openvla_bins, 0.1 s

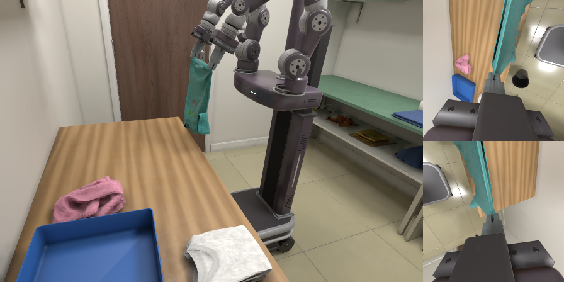R -80 -388 1153, -45 85 26, -82 -28 -51, 4. L 1 -286 965, -46 85 26, 81 29 51, 3. Base. Camera 1326, 5 -89 -45

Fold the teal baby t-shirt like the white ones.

128 129 129 128 128 128 16 128 129 128 128 128 128 14 128 128 128
